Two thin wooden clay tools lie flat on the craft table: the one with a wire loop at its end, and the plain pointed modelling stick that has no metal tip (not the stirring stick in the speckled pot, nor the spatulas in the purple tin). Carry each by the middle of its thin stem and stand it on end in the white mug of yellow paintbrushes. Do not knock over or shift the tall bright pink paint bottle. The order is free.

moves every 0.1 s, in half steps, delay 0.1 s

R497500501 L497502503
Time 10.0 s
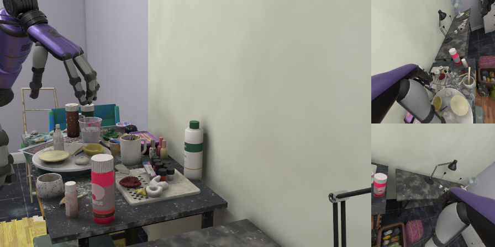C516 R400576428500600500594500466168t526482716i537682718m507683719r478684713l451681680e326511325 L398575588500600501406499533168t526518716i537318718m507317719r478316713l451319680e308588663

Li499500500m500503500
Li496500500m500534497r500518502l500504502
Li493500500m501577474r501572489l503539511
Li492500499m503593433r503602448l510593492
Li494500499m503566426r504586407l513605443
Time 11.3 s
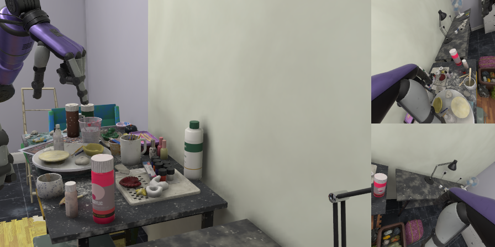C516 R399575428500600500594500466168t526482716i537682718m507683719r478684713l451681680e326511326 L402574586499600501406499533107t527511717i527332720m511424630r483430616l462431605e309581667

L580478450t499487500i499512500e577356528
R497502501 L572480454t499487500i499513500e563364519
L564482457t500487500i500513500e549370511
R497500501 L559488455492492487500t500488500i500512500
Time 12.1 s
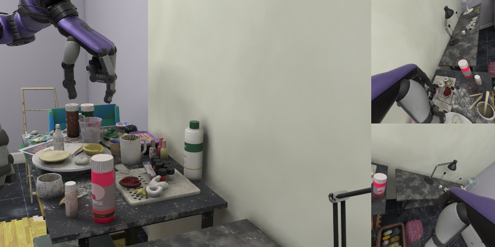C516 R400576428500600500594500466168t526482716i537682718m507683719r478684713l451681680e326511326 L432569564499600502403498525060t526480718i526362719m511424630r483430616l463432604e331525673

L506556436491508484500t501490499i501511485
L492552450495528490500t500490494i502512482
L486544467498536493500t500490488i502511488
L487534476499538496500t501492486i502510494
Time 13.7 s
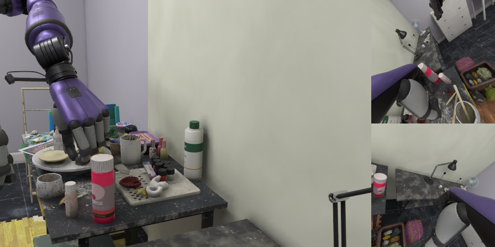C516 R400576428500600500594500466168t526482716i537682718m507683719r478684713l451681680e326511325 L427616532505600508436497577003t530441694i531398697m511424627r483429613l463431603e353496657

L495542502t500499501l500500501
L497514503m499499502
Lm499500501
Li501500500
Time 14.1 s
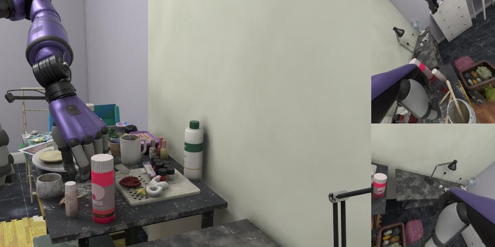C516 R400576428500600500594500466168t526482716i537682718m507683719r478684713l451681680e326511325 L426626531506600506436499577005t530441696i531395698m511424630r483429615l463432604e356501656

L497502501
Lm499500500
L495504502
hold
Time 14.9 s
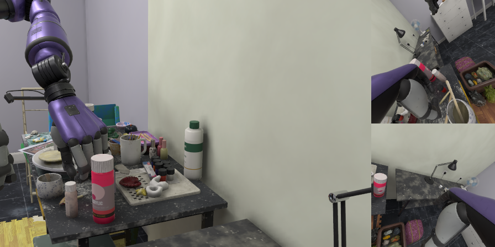C516 R400576428500600500594500466168t526482716i537682718m507683719r478684713l451681680e326511325 L426626531507600505436500577005t529441696i532395698m510424630r483429615l463432604e355502657

L499562504i501500500
L499574504500502500500
L497566503m499500500
L495544502
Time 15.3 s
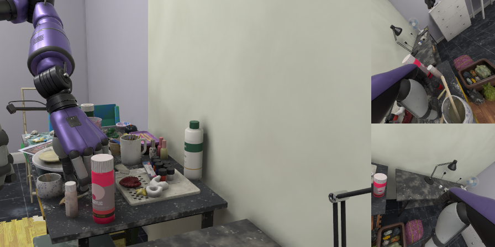C516 R400576428500600500594500466168t526482716i537682718m507683719r478684713l451681680e326511325 L426637532506600507437498578005t529441696i533395698m509424630r483429615l463432604e360504653

L493528502
L497514501
Li499499502
L495512502t500498499i499499501m501500500
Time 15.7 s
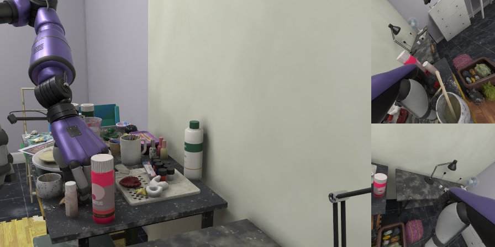C516 R399575428500600500594500466168t526482716i537682718m507683719r478684713l451681680e326511325 L426642531507600506437500578004t529441696i533396696m508424630r483429615l463432604e362507653

Lt500496499i499501500m501500496r499500497l501500497
Lt500495499i499502500m501501494r500500495l501499495
L497508503m501500494r500500495l502499495
L496506505m501500494r500500495l501499496e525474473
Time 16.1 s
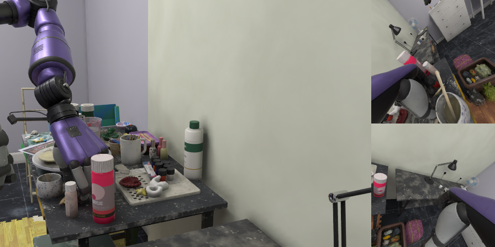C516 R400576428500600500594500466168t526482716i537682718m507683719r478684713l451681680e326511325 L426642531507600505437500578000t530437695i532398696m509424626r483430612l463431602e361508653

Lm501500494r500499495l501499496e525472473
Lt500499500i499500501m501500495r500499495l500499496
Lm501500495r500499495l500499496
Lt500499500i499501501m501499495r499499495l500499496
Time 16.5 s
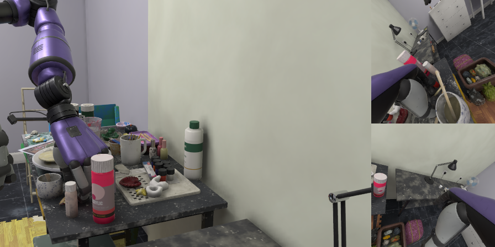C516 R400576428500600500594500466168t526482716i537682718m507683719r478684713l451681680e326511325 L426642531507600505437500578000t530435694i532399696m511425618r483429606l463430596e361507653

Lm500499496r499499496l500499496
Lt500499500m500498497r499498497l500499497
Lt500499500r500498498
Lt500499500i500501501r500497499
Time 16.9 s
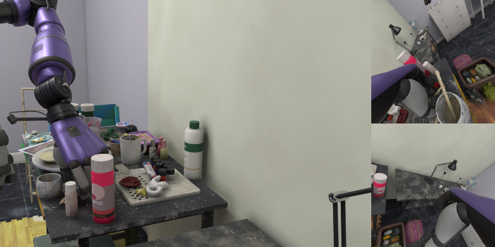C516 R400575428500600500594500466168t526482716i537682718m507683719r478684713l451681680e326511325 L426642531507600505437500578000t530435694i531400696m511423613r483428601l462428591e362506653

Lt500499500
Lt500499500r500499500
Lt500498500l500500501
hold
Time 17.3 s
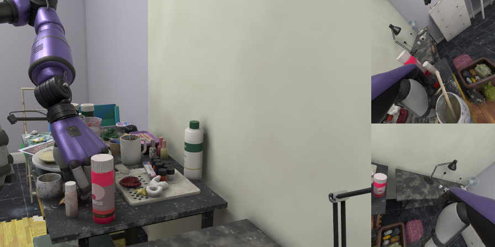C516 R400575428500600500594500466168t526482716i537682718m507683719r478684713l451681680e326511325 L426642531507600505437500578000t530434694i531401696m512422612r483426600l462428591e362506653

L498500499500500500500i500501501
hold
L497502501t500499500i500502500
Lt500498500r501500500
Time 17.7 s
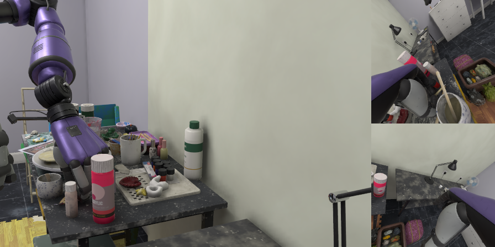C516 R400576428500600500594500466168t526482716i537682718m507683719r478684713l451681680e326511325 L426642531507600505437500578000t530432695i531402697m512422612r483426600l461428591e362506653

R497500501
Li500502500
L497504501r499500500
L497508501
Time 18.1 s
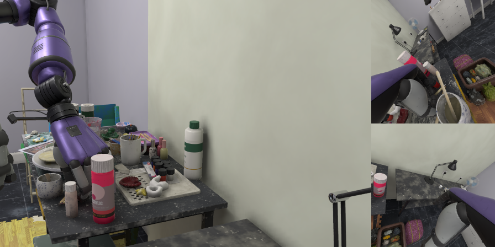C516 R400575428500600500594500466168t526482716i537682718m507683719r478684713l451681680e326511325 L426642531507600505437500578000t530431695i531403697m512422612r484426600l461428591e362506653

Lt500498499i500502499
Lr499500500l501500500
hold
hold
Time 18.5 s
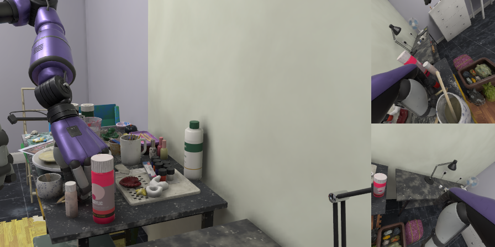C516 R400575428500600500594500466168t526482716i537682718m507683719r478684713l451681680e326511325 L426642531507600505437500578000t530431695i532404696m512422612r483426600l461428591e362506652

L497498503
L497488503
L499472504i500501500
L501460504
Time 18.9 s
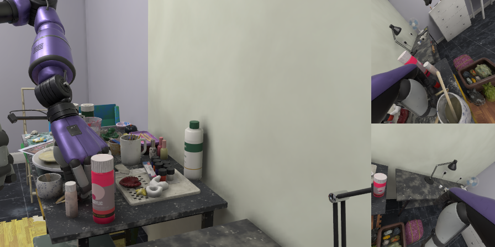C516 R400576428500600500594500466168t526482716i537682718m507683719r478684713l451681680e326511325 L426641531507600505437501578000t530431694i532404697m512422612r482426601l462428591e361506653

L508442513e491474501
L515428529e475490516
L520418544e462504529
L526414552e463506527
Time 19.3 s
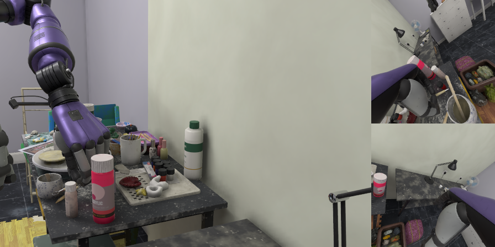C516 R400576428500600500594500466168t526482716i537682718m507683719r478684713l451681680e326511325 L428628534508600505437501578000t530430694i532404697m512422612r482426601l462428591e352506660

L526416556e472502518
L528420559504500499500
L521432554510506491500
L513446547514512479500
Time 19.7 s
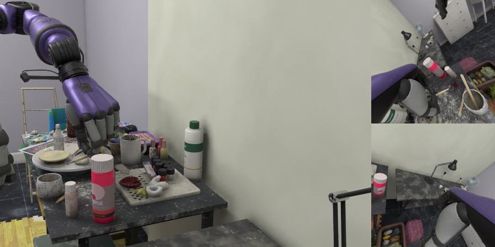C516 R400575428500600500594500466168t526482716i537682718m507683719r478684713l451681680e326511325 L434610545509600503437503578000t530430694i532404697m512422612r482426601l462428591e338518670

L507460541518514473500
L502468537519514471500
L502474535517514470500
L502478535517516472500
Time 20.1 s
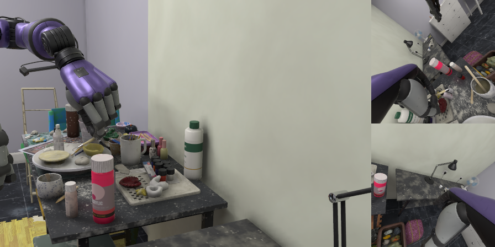C516 R400575428500600500594500466168t526482716i537682718m507683719r478684713l451681680e326511325 L438599554529595511446507584000t530430694i532404697m512422612r482426601l462428591e326535675

L502482535517516472500
L503484533517516472500
L502486535517514472500
L502488537515514471500
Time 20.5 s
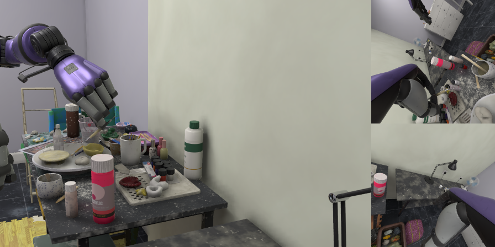C516 R400575428500600500594500466168t526482716i537682718m507683719r478684713l451681680e326511325 L441594562552584515459509591000t530430694i532404697m512422612r482426601l462428591e314554676

L503488539515514469500
L502492541515512469500
L505492544515510469500
L506496549513512469500
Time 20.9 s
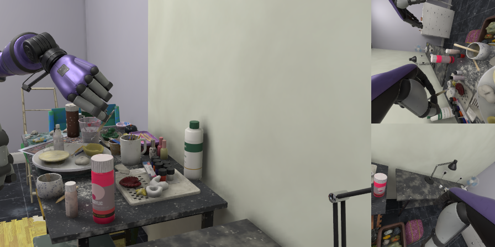C516 R400575428500600500594500466168t526482716i537682718m507683719r478684713l451681680e326511325 L443589570572568516471508595000t530430694i532404697m512422612r482426601l462428591e298569674

L506498553513512471500
L508502560511510470500e456496503
L510504567511508470500e456482510
L510508574511508470500e463478508
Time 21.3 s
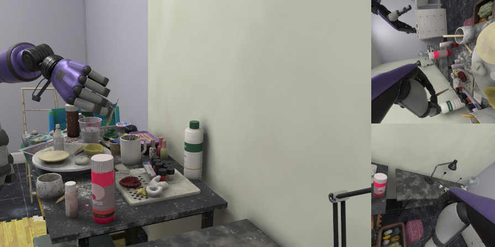C516 R400575428500600500594500466168t526482716i537682718m507683719r478684713l451681680e326511325 L446587581587547514482505598000t530430694i532404697m512422612r482426601l462428591e280574673

L510508572508506477500e479486505
L510508565505504485500e497496501
L511508559504502489500e507508498
L511510559503500491500e510526491
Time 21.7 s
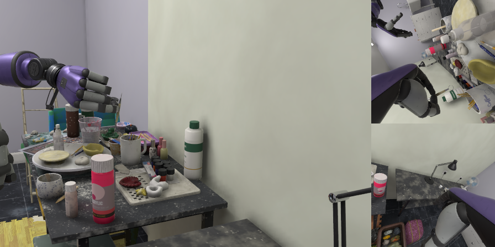C516 R400575428500600500594500466168t526482716i537682718m507683719r478684713l451681680e326511325 L449586595595529510488503599000t530430694i532404697m512422612r482426601l462428591e267569675

L510516561502500494500e513536488
L507522556
L504518536
L503508516
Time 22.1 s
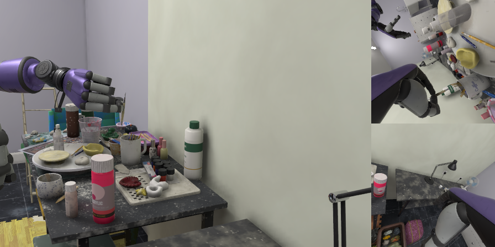C516 R399575428500600500594500466168t526482716i537682718m507683719r478684713l451681680e326512325 L451588606597524508491503600000t530430694i532404697m512422612r482426601l462428591e263580669

L499504508
hold
L498510506
L504532506499496502500
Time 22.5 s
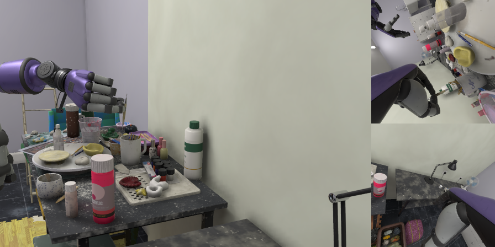C516 R400575428500600500594500466168t526482716i537682718m507683719r478684713l451681680e326512325 L452589608597524510489502599000t530430694i532404697m512422612r482426601l462428591e263580669

L509554505497496501500
L507568505497498501500e532508501
L499570504498500499500e526520492
L497566503e521526489
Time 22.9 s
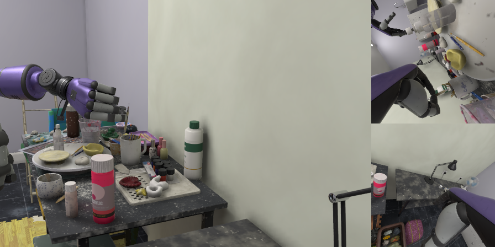C516 R400576428500600500594500466168t526482716i537682718m507683719r478684713l451681680e326512325 L454599608596526512487503599000t530430694i532404697m512422612r482426601l462428591e264583668

L495562502e523524489
L499550504e526510499
L497534503
L497516503
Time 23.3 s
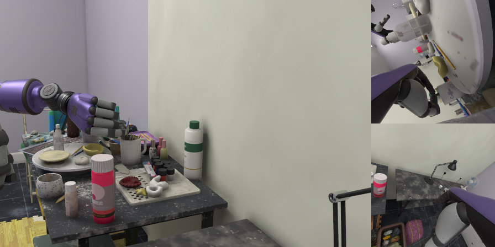C516 R400576428500600500594500466168t526482716i537682718m507683719r478684713l451681680e326512325 L453612608596525512487503599000t530430694i532404697m512422612r482426601l462428591e262594661

hold
hold
Lt501499500
hold
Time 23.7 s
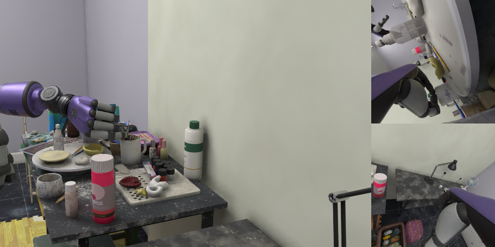C516 R400575428500600500594500466168t526482716i537682718m507683719r478684713l451681680e326511325 L453613608596525511487504599000t530430694i532404697m512422612r482426601l462428591e262595661

Lt500499500
Lt500501500i500499500l500500501
Lt500503500i500497500l500500501
Lt500504500i500496500l501500500
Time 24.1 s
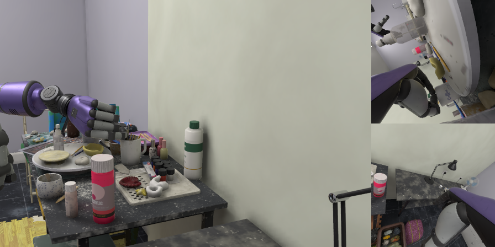C516 R400575428500600500594500466168t526482716i537682718m507683719r478684713l451681680e326511325 L453613608596525511487503599000t530430695i532404697m512422612r482426601l461428591e262594661

Lt500508500i499494500m500502505r500501503l501502504
Lt499507501i499495501m500504507l501503505
Li499496501m499500511r501505507l500501504
Lm499499508r500504507l501500503
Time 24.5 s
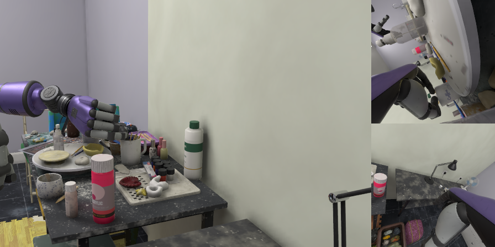C516 R400575428500600500594500466168t526482716i537682718m507683719r478684713l451681680e326511325 L453613608596525511487503599001t530438695i531398697m512425617r482427603l462430595e262594661

Lt500501500m500499508r500503506l501500503
Lt500501500m500500504r500500504l501500503
Lm500500504r500500504l500500503
Lm500499503l500500503
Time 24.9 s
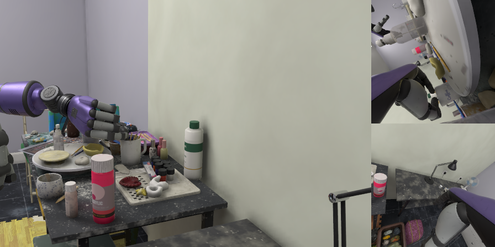C516 R400575428500600500594500466168t526482716i537682718m507683719r478684713l451681680e326511325 L453613608596525511487503599004t529440695i531395698m511425626r483431611l462430599e262594661

Lm500499503r500499503l500500503
Lr500499502l501501502
L497498503499500502500l501501502
L494482504499496508500e537430550
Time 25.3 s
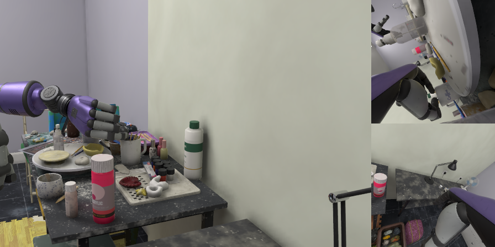C516 R400575428500600500594500466168t526482716i537682718m507683719r478684713l451681680e326511325 L453613608596525511487503599005t529441696i531395698m511424629r483430615l462430603e262594661

L489464502500494513500l501501501e541404562
L486458493500494517500e546412555
L486464486500494519500e547456530
L487472489500492517500e548496509
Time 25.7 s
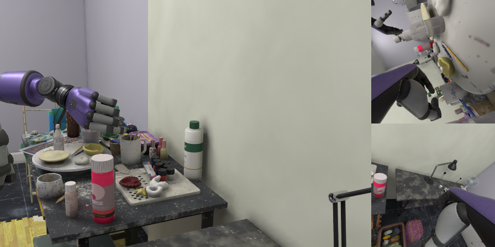C516 R400575428500600500594500466168t526482716i537682718m507683719r478684713l451681680e326511325 L451607608593534514484503599005t529441696i531395698m511424629r483430615l463432604e264581669

L486476486500492519500m499500501e552510502
L479486469497490525500
L478498454497488531500i501500500
L480512450499486533500
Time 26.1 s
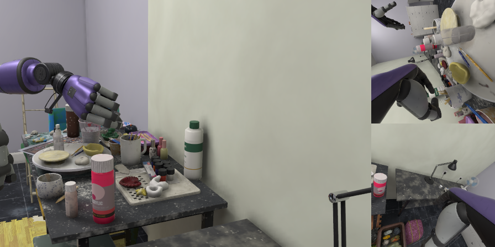C516 R400575428500600500594500466168t526482716i537682718m507683719r478684713l451681680e326511325 L448603603585549520477500597005t529441696i531395698m511424630r483430615l463432604e269582669

L484516452496488535500m499500500
L483518453492490533500
L482518455492490535500
L483520453490490535500
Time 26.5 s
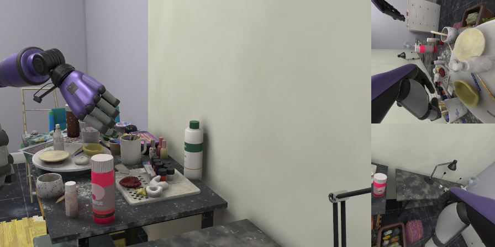C516 R400575428500600500594500466168t526482716i537682718m507683719r478684713l451681680e326511325 L443608593567569527468494594005t529441696i532395698m510424630r483430615l463432604e287578672

L485518454488490534500
L481518453484490532500
L479516452480490531500
L479518452479488529500
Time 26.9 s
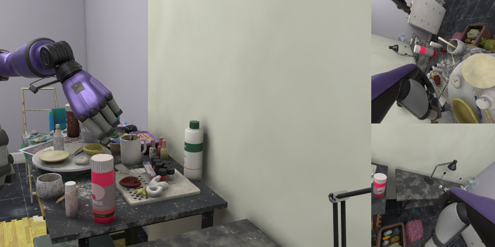C516 R400575428500600500594500466168t526482716i537682718m507683719r478684713l451681680e326511325 L438613583543586527461491591005t529441696i532395698m510424630r483430615l463432604e306564675

L479518448478488526500e573414503
L475518444475486523500e561418501
L472516443473482522500m499500500e554426498
L467516439474480520500i501500500
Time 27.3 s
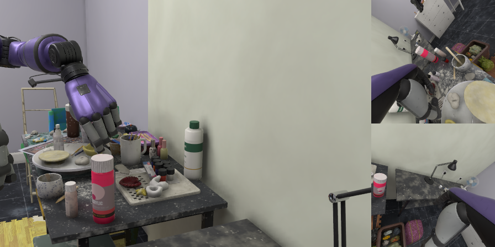C516 R400576428500600500594500466168t526482716i537682718m507683719r478684713l451681680e326511325 L432617571521596519452493587005t529441696i532395698m510424630r483430615l463432604e318551675

R497502501 L462516433474480518500e551414495
L459518426477480515500m499500500e558390491
L455520420481482512500
L459524430485488505500
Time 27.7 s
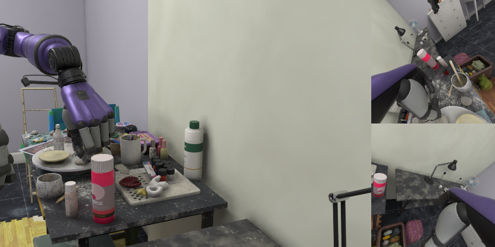C516 R400575428500600500594500466168t526482716i537682718m507683719r478684713l451681680e326511325 L424621556503600506439497579005t529441696i533395698m509424630r483430615l463432604e326538675

L467526444
L476520466m499500500
hold
hold
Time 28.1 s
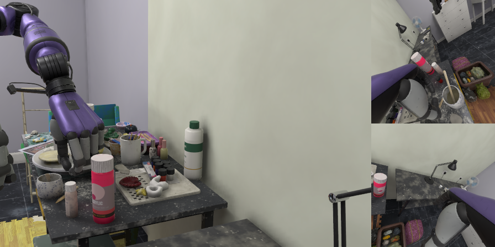C516 R400576428500600500594500466168t526482716i537682718m507683719r478684713l451681680e326511325 L418626543499600503434497575005t529441696i533395698m508424630r483430615l463432604e337518670

hold
L498506512498488499500
L497514520500476500500m499500500
L496534518498478499500i501500500
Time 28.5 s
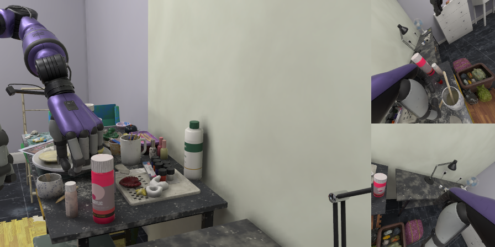C516 R400576428500600500594500466168t526482716i537682718m507683719r478684713l451681680e326511325 L418626543500600501432500573005t529441696i533395698m508424630r483430615l463432604e335522672

L497552509498486499500
L496558505m499500500
L497554503
L497542503501500498500
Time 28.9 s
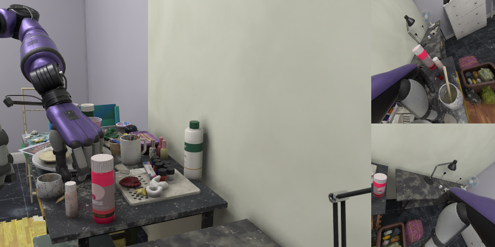C516 R400575428500600500594500466168t526482716i537682718m507683719r478684713l451681680e326511325 L418635545499600499423500564005t529441696i534395698m507424630r483430615l463432604e338520670

L497528501
L501514492499502497500
L504504482500506500500
L507502479500506500500m499500500
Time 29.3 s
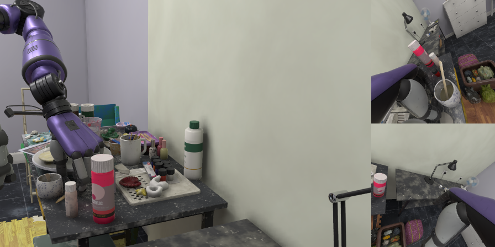C516 R400575428500600500594500466168t526482716i537682718m507683719r478684713l451681680e326511325 L419642544500600500424500565005t529441696i534395698m506424630r483430615l463432604e344516667

L511502481501506498500
L510506484499506497500
L511506487498504499500
L505508493498502499500
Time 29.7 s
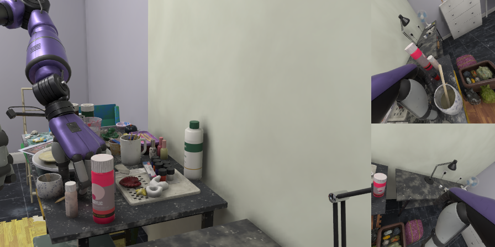C516 R400575428500600500594500466168t526482716i537682718m507683719r478684713l451681680e326512325 L421642539500600501427500568004t529441696i534396697m506424630r483430615l463432604e352509661

Li499497502m499499500
Li498497502
hold
Lt500496500i499501502m501500501
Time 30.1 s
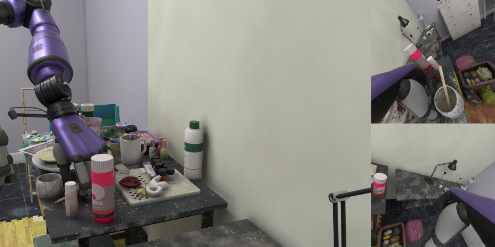C516 R400575428500600500594500466168t526482716i537682718m507683719r478684713l451681680e326512325 L422642538500600500428500569004t529441695i534397697m505424629r483430615l463432604e353508660

Lt500495500i500502501m502500501
Lt500495500i499503501
Lt500496500i499503501m502499501
Lt500497500i499503501
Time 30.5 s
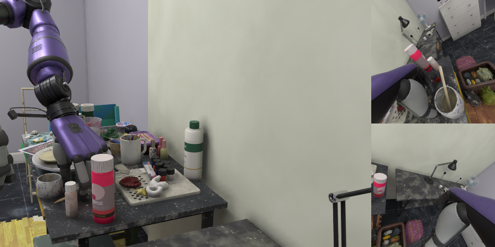C516 R400576428500600500594500466168t526482716i537682718m507683719r478684713l451681680e326512325 L422642538500600499428501569000t529436696i534399697m507424629r483430615l463432604e353509660

Lt500497500i499503501m501499501
Lt500497500i499504501m501500500
Lt500496500i499504501
Lt500496500i500504501
